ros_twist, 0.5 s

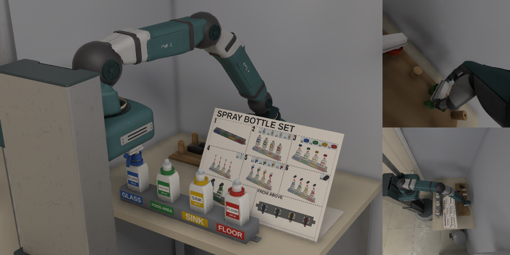R 743 -122 75, 0 -13 -99, 100 -1 0, 33, tips 15 12 125, 15 77 126, 6 44 68. Base. Camera -859 -944 889, 74 55 -38, 58 -81 -4

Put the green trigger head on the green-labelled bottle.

twist: {linear: {x: -0.007, y: 0.008, z: 0.108}, angular: {x: -0.02, y: 0.00, z: 0.04}}
gripper: {position: 0.018}
thumb: {thumb_x: 0.000, thumb_y: 0.000, thumb_z: 0.000}
index: {index_x: 0.000, index_y: 0.000, index_z: 0.000}
middle: {middle_x: 0.000, middle_y: 0.000, middle_z: -0.009}
cmd_vel: {linear: {x: 0.000, y: 0.000}, angular: {z: 0.000}}
